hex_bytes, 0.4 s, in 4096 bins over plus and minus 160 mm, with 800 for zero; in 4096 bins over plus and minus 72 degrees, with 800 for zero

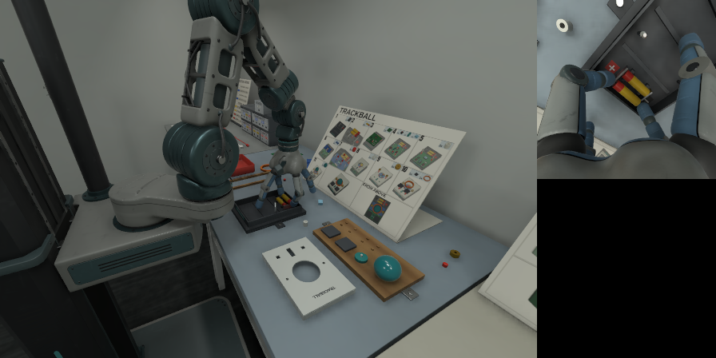R 51 391 659, 0 100 0, -45 0 89, 54, tips 0 -35 157, 99 0 156, 0 38 158, -98 0 156. Base. Camera 1224, -1 45 90, 100 2 0

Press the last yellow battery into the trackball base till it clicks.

7FD80273F800800800A918007F38008D780077D80080080072480077C800800800
